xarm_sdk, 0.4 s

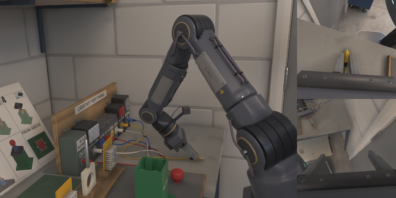R 431 -78 1165, 36 52 -78, 89 -43 13, 110. L 360 337 837, 1 -67 -74, -100 -2 0, 12. Base. Camera -634 442 1318, 96 5 -27, 5 -100 -2
right.set_servo_cartesian([430.8, -78.1, 1164.9, 170.7, -38.1, 70.0])
right.set_gripper_position(850)
left.set_servo_cartesian([360.4, 337.0, 836.9, 179.8, -42.1, -89.0])
left.set_gripper_position(92)
base.move(0.0, 0.0, 0.0)

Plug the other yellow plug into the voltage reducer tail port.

right.set_servo_cartesian([430.9, -77.9, 1164.9, 170.7, -38.1, 70.0])
left.set_servo_cartesian([369.6, 341.3, 875.2, 179.7, -42.0, -83.4])
left.set_gripper_position(3)
